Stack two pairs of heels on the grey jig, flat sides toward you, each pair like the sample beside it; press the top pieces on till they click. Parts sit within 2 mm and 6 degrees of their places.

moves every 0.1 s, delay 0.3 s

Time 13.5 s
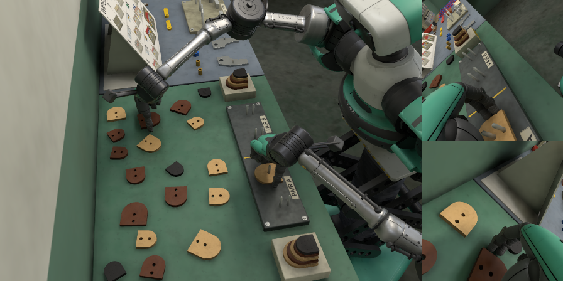C545 R447688462500600502467499594068t515503624i524584625m506587625r490540566l478539559e516631497 L531684408497600502515502401056t514492624i524421625m507421625r490459560l479460555e594652329

Ri500495500m500495500
Rt500507500i500495500m500496500
Rt500503500i500495500m500499500
Ri500495500m500501500
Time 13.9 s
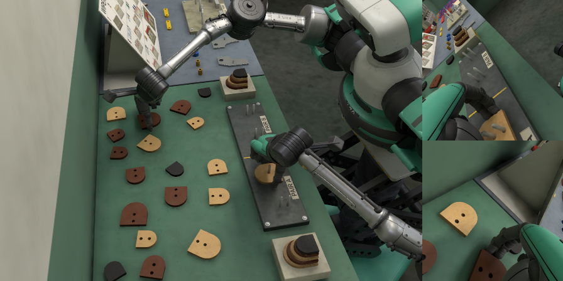C545 R447688462500600502467498594059t515507624i524580625m506580625r490540566l478539559e516631497 L531684408497600502515502401056t514492624i524421625m507421625r490459560l479460555e594652329

Rt500506501i500499500m500499500r500500499
Rt500508501i499498500m500497500r500500497l501500498
hold
R500501500r500500497l501500497 Lt500497500i500501500m500501500
R500495500r500500497 L499500500t500501500i500501500m500501500
R503485500501502500500 L499498500i500499500m500499500
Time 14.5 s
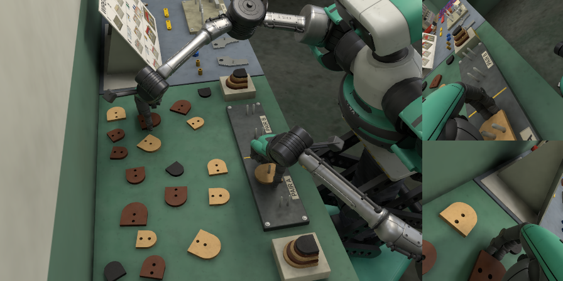C545 R447688462500600501467499594056t515508625i524578626m506579625r490540564l479539558e516631497 L531684408497600502515502401056t514492624i524421625m507421625r490459560l479460555e594652329

R510475500500505500500r500501498l500501498 L499494500t500502500i500498500m500498500
R523473500500511500500 L496488499500498500500t500502500i500497500m500497500e498493500
R538477500501520500500e506479505 L491482497500495500500t500504500i500493500m500493500r500500501l500500501
R548485500501527500500e509474502 L482480494500491500500t500505500i500491500m500491500r500500502l500500502e497494500
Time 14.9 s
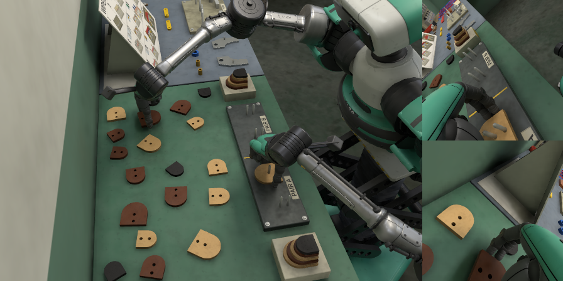C545 R448684462500600502469498595056t515508625i523579626m506579625r490540561l479539556e516629497 L530684408497600502515502401058t515493624i524421625m507421626r490459560l479460555e594652329

R553491500500532500500e510475503 L472482490500486500500t500502500r500501504l500501504e491494503
R553495501500535499500e510478503 L464487487500482499500t500499500r500500504l500501503e488494504
R551496501500537498500e509481504 L458492486500479499500r500500502l500500502e486495505
R548495500500538499500e508483507 L455493484500477500500r500500502l500500501e486494506
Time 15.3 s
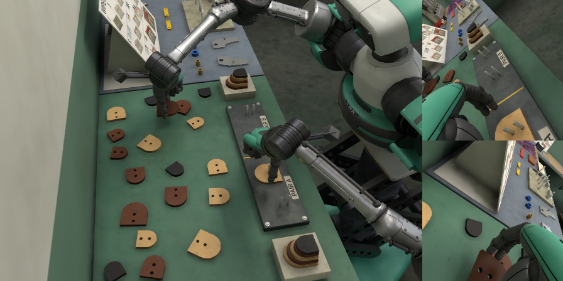C545 R464676462499600502498498600056t515508625i523579626m506579625r491541560l479540554e519621499 L525677407497600502525502403071t515498625i524412625m507412626r490459562l479460556e592650330

R546495501500538499500e506488513 L456495484500477501500
R543496501500539498500e504493518 L456496485500477501500
R540496501500540498500e505493522 L455496485500477500500
R537496501500542499500e507491526 L454496484500477500500
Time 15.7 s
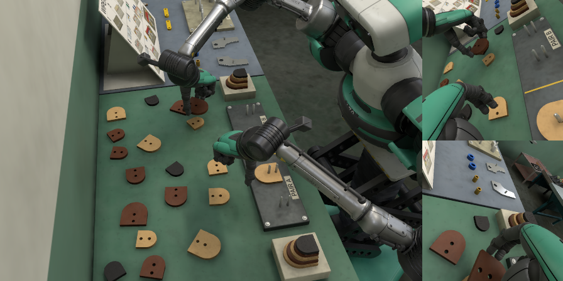C545 R485674462499600502548499587056t515508625i523579626m506579625r491541560l479540554e523612502 L507673400498600501553502415071t515496624i524410625m507411626r490460565l479461559e586647332

R534496500500543499500 L455496484499477501500
R531495500499544499500e505503541 L456495484499476501500
R528495500499544499500e503513548 L456495485500476501500
R525495501499545499500e505519553 L455496485500477501500
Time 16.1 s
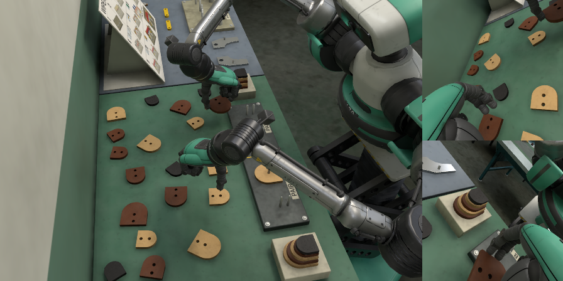C545 R501672462500600502588499547056t515508625i523579626m506579625r491541560l479540554e525608510 L489672393499600501577501436071t515496624i524410625m507410626r490460566l479461559e578645336

R522495500499546499500e509522554 L454496485500477501500
R519496500499548500500e516519553 L455498484500477500500
R516496500499549500500e521519551 L456502485500477500500
R514495500499549500500e523524549 L461511487499480501500
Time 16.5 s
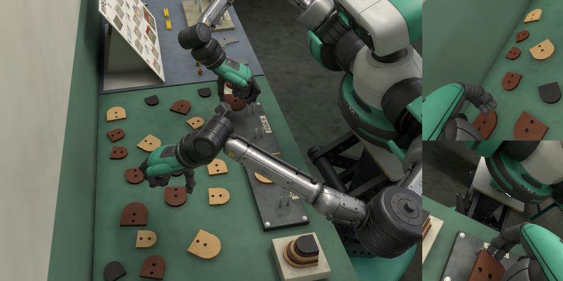C545 R512671462501600501599499486056t515508625i523579626m506579625r491541560l479540554e527611528 L470670387499600500594501465071t515496624i524410625m507410626r490460566l479461559e569641343

R510495500499550500500e525526545 L470521490499484502500
R507499500498547500500e525525538 L482528493499490501500
R505503499498542500500e523522531 L492527496
R503507499499532500500e516518521 L498523499
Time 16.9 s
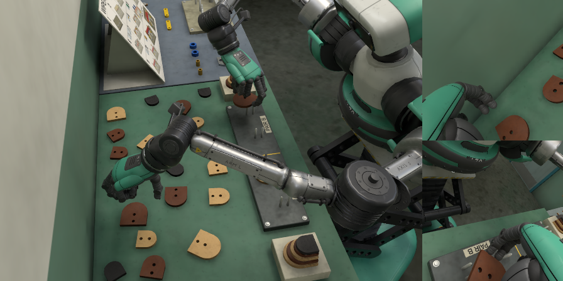C545 R519669462500600501560500420056t515508625i523579626m506579625r491541560l479540554e537622553 L452674380499600500600501497071t515496624i524410625m507410626r490460566l479461559e557640357

R502512500499519500500 L500517500
R500512500499509500500 L500510500
R500506500
hold
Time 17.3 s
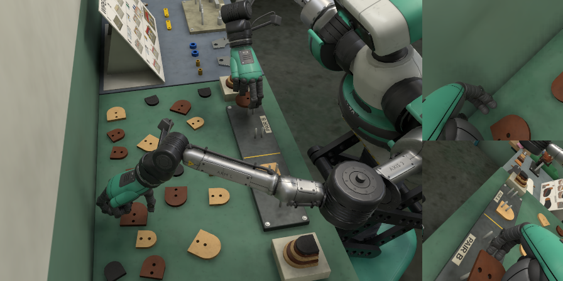C545 R520671462500600499520499402056t515508625i523579626m506579625r491541560l479540554e543628561 L450683380499600499600501501071t515496624i524410625m507410626r490460566l479461559e556643358

hold
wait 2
R500501501500499501500 L501506499t500496500i499505500m500505500
R500503501 L502511499
R500505501500499501500 L501512499t500496500i500505500m500505500
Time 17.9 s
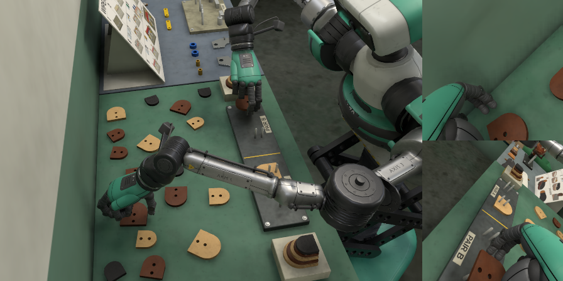C545 R520673462500600498515499401056t515508625i523579626m506579625r491541560l479540554e545630563 L449684380498600499600502501071t515496624i524410625m507410626r490460566l479461559e556644357

R500507500 L500509500t500496500i500505500m500505500
R501511500 L500506501t500496500i500505500m500505500
R500515500 Li500505500m500505500
R499517500 L500505500t501495500i500505500m500506500
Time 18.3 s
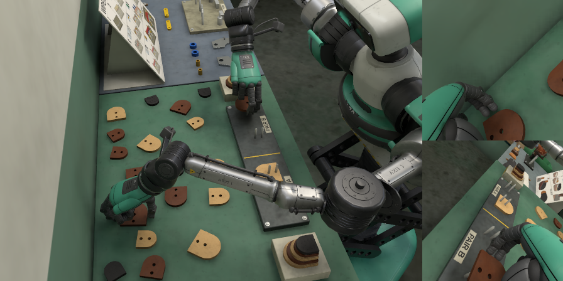C545 R520675462499600499517499401056t515508625i523579626m506579625r491541560l479540554e545631563 L450688379499600499600501501062t515493624i523415625m507415626r490460566l479461559e556646357

R500517500 Lt501498500i500501500m500501499
R500512500 Lt502494500i500501500m500502499r500500498l500500499
R500507500 Lr500500497l501500497
Li500502500m500503500
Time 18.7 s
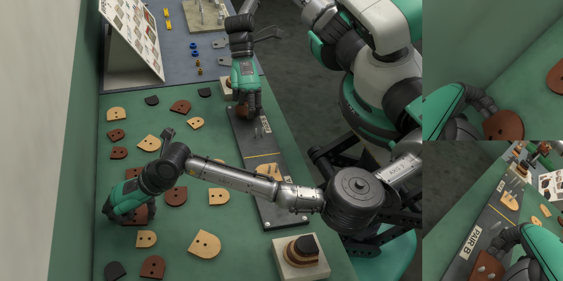C545 R520680462499600499517499401056t515508625i523579626m506579625r491541560l479540554e544633563 L450688379499600499600501501057t514492624i524420625m507420626r490460566l479461559e556646357

Lt501494500r500500497l501500497
hold
hold
Rt500503500i500499500m500499500 L500499500r499499499l500499499
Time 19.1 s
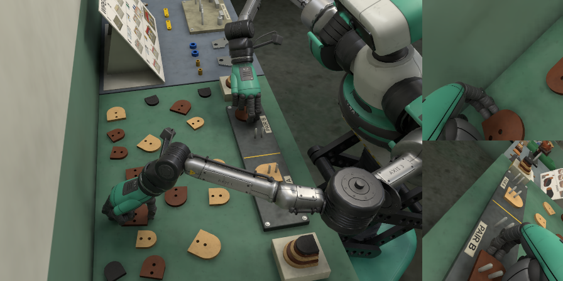C545 R520684462499600499517499401056t514508625i523579626m506579625r491541560l479540554e544634564 L450688379499600499600501501056t514491624i524420626m507420625r490460563l479461557e556646357

R499499500t501500500i500499500m500499500 L500491500500499500500
R498496500t500499500i500501500m500501500 L504480503500496501500
R497491501499501500500t500498500i500502500m500502500 L512471509500492501500
R491487503499504500500t499498500i500503500m500503500 L526472520500484501500e510480489
R483484506500507500500t500496500i500508500m500508500r500500502l500500502 L538477529500475500500
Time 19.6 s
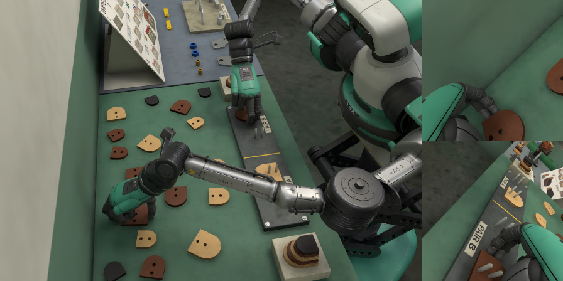C545 R520684462499600499517499401057t515507625i523579626m506579626r491541560l479540554e544634564 L450686379499600499600501502056t514491624i524420626m507420626r490459561l479460555e556644357

R471485509501510500500t500498500 L546485537500469500500
R463486511500513500500t500501500l500500503e500492497 L550490540500466499500
R457488512500515500500r500500502e499492497 L552493542500465499500
R455489513500517500500 L552492542500465499500
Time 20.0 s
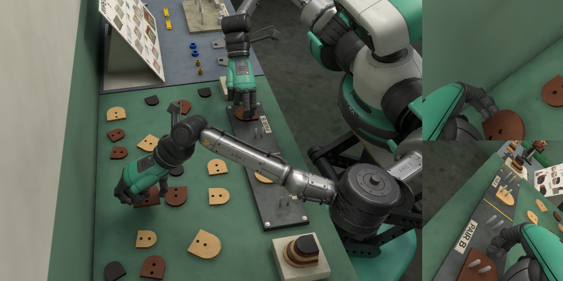C545 R516679463499600498512498401063t515505625i523583626m506583626r491541561l479540555e545634564 L460677387498600499597502523056t514491624i524420626m507420626r490459561l479460555e560638353

R454491514500517500500r499500502l500499501 L552493542500465499500e488478527
R453491513500517500500r499500502 L553493543501465498500e490463535
R453494513500517500500r500500502l500499501 L553492543500465498500e494455543
R455499513501517500500 L553492542500465498500e497457547
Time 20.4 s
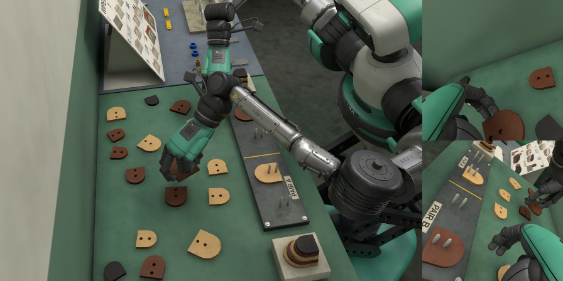C545 R499674468499600499491499400067t515506625i523588626m506588626r491540563l479540558e544631563 L480673403497600499575503566056t514491624i524420626m507420626r490459561l479460555e558633357

R462510511501514500500 L553493542500465498500e503457550
R471522508500510500500 L552494540500466498500e509458551
R484527505500506501500 L547498536500469498500e513464548
R495526502 L539504531500474499500e507481536
